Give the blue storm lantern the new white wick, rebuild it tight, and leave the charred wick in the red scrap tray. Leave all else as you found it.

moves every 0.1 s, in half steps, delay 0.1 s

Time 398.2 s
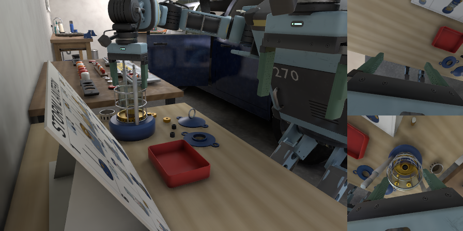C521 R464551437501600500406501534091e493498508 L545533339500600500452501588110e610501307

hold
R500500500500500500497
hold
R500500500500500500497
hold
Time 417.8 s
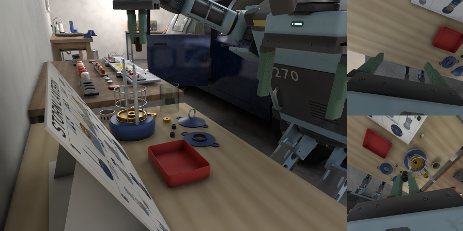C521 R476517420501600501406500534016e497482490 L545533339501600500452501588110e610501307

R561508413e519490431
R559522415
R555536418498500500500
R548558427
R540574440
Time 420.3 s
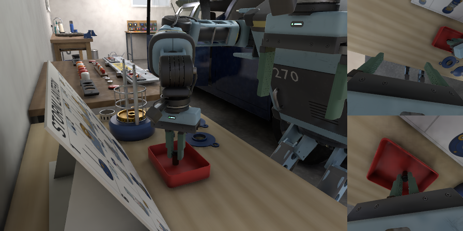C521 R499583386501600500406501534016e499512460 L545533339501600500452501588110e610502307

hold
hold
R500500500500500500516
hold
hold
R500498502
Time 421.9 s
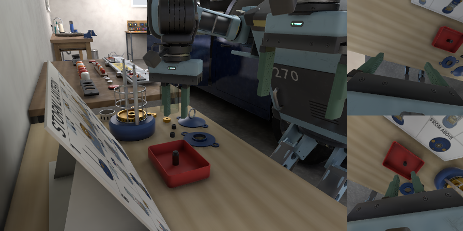C521 R499553386501600500406501534032e500497462 L545533340500600500452501588110e610501307

R500476500
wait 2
R500500500
hold
B507496500
B519488500
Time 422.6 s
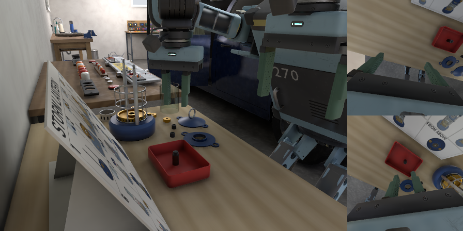C521 R500548386501600500406501534032e501493462 L545533339500600500452501588110e610501307

B532479500
B542473499
B548470499
B547471500
B542474500
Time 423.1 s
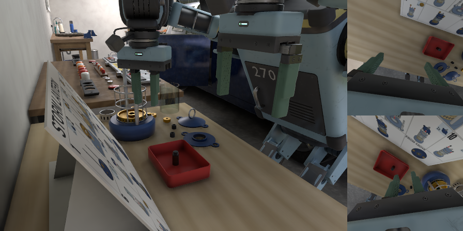C521 R479548388501600500406501534032e480493464 L524533341500600500452501588110e590501309

B533480500
B520487500
hold
hold
hold
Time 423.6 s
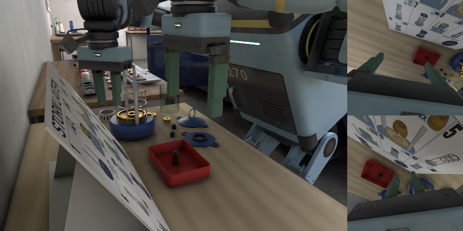C521 R460549388501600500406501534032e463494465 L505534342501600500452501588110e572501310

hold
hold
hold
hold
hold
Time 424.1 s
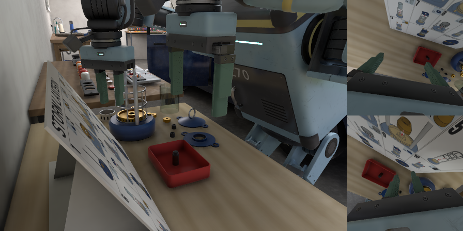C521 R462548388501600500406501534032e463494465 L507533342501600500452501588110e573501310

hold
R500484500502506500500
R500466502506516497500
R503442504509526495500
R503426504513534492500
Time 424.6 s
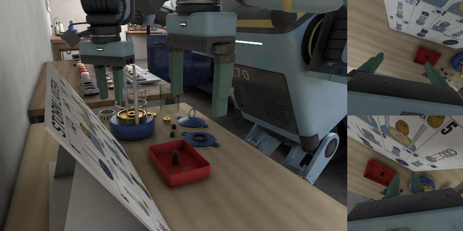C521 R462545389502600502408501539032e464492464 L507533342501600500452501588110e573501310

R499420506513538492500
R493428511513538492500
R484438518511538492500
R477448523509538493500
R468460531509538491500
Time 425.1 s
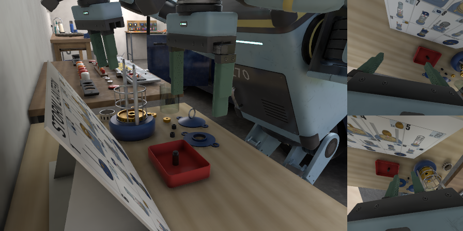C521 R460526391511599511426501567032e470484459 L507533342501600500452501588110e573501310

R463468538509540491500
R454480545509540491500
R448488548507538489500e493494519
R446500548506538487500e491500519
R448508546504538487500e485510520
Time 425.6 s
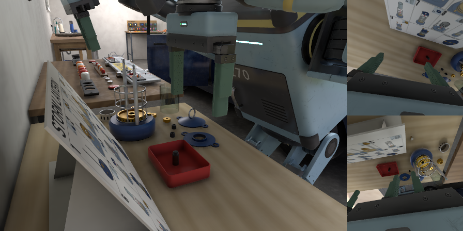C521 R450518401525596512455500589032e469483462 L507533342501600500452501588110e573501310

R455522541504538487500
R462532534504538487500
R469542526503538490500
R476552519501538490500
R486562512500538488500
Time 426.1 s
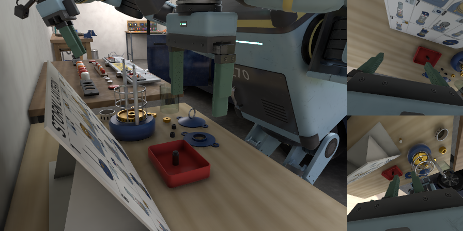C521 R438524411539592504489500599032e464488468 L507533342500600500452501588110e573501310

R493570505500538486500
R498578498498538486500
R499582494496538488500
R499586494497538492500
R497586496500538498500
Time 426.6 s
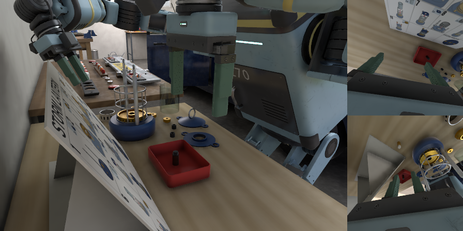C521 R436544412548587488525500597032e457499479 L507533342500600500452501588110e573501310

R497586496500538500500
R497586496500538502500
R497586496500538500500
R495580497498538500500
R495564497500530500500
